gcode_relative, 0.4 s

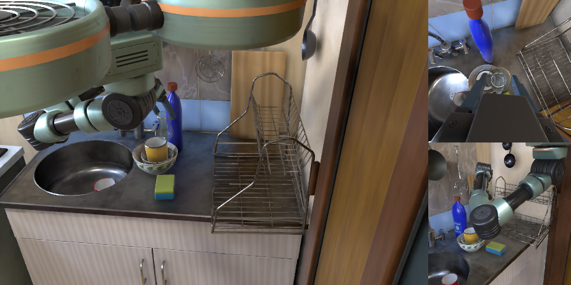R 309 269 232, 47 17 -87, 35 -94 1, 55. Camera -280 -706 809, 54 66 -52, 77 -63 0

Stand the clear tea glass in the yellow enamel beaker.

G91 G1 X-15.6 Y33.7 Z-14.7 A0.1 B-0.1 C16.0 S49.6
